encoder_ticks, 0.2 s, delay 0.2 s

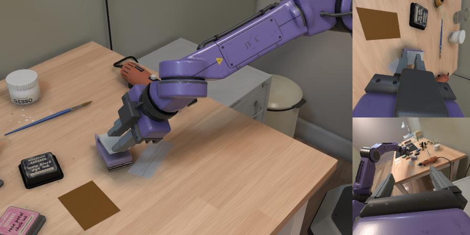R joints 129 55 84 124 125 22 -4, 410 32 287, 28 94 -18, 94 -31 -16, 94. L joints 138 26 -53 63 74 -63 -1, 547 697 87, 61 11 -79, 70 -53 47, 22. Torso joints 487. Camera 96 1227 648, 42 -69 -59, -85 -53 1
3513,2672,3003,3464,3470,2297,2007,94,3621,2339,1447,2763,2887,1336,2038,22,487

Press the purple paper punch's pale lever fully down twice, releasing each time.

3513,2672,3002,3464,3470,2297,2007,94,3594,2343,1463,2765,2901,1361,2016,22,487
